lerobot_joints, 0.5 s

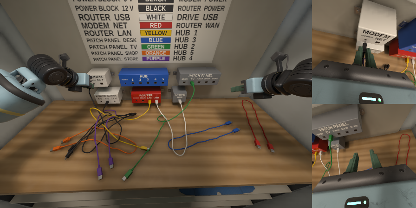R joints 135 71 -103 115 64 -55 49, 588 -351 222, 76 8 -64, 10 -100 -1, 34. L joints 98 53 -60 97 54 -72 42, 664 327 190, 71 -2 -70, 0 -100 3, 11. Torso joints 430. Base. Head 0 40. Camera 186 0 479, 76 0 -64, 0 -100 0
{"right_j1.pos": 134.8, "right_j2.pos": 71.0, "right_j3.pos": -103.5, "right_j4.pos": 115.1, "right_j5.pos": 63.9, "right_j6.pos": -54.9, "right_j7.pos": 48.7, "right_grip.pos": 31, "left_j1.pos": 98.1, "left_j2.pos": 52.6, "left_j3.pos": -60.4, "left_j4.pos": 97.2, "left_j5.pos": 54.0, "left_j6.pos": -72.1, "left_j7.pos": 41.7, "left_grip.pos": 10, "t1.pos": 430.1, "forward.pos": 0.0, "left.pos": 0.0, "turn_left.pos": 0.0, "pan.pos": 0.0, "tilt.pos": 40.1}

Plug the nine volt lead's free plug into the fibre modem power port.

{"right_j1.pos": 134.7, "right_j2.pos": 70.8, "right_j3.pos": -103.5, "right_j4.pos": 114.9, "right_j5.pos": 63.9, "right_j6.pos": -54.7, "right_j7.pos": 48.7, "right_grip.pos": 31, "left_j1.pos": 98.6, "left_j2.pos": 50.9, "left_j3.pos": -60.4, "left_j4.pos": 93.7, "left_j5.pos": 54.0, "left_j6.pos": -71.3, "left_j7.pos": 39.8, "left_grip.pos": 0, "t1.pos": 430.1, "forward.pos": 0.0, "left.pos": 0.0, "turn_left.pos": 0.0, "pan.pos": 0.0, "tilt.pos": 40.1}
